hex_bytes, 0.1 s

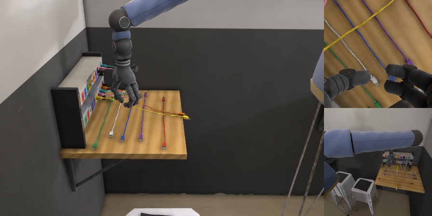R -159 574 1122, -1 100 2, 75 2 -66, 23, tips 0 -24 158, 15 22 160, -15 22 160. Base. Camera 1557, 0 47 88, 100 -1 0

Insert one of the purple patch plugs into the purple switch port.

7C990F8AB81E7D9601D91800800800800800800800800800800800800
